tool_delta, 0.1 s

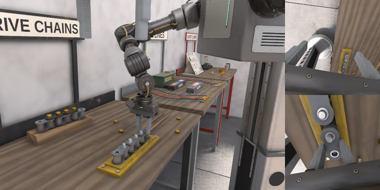R 15 376 865, 1 100 0, -88 0 47, 32. L -52 -8 377, 1 100 0, -83 0 56, 110. Base. Camera 440, 1 25 97, 100 -3 0

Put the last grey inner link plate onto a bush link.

R500500500500500500512 L500500500 B500500500
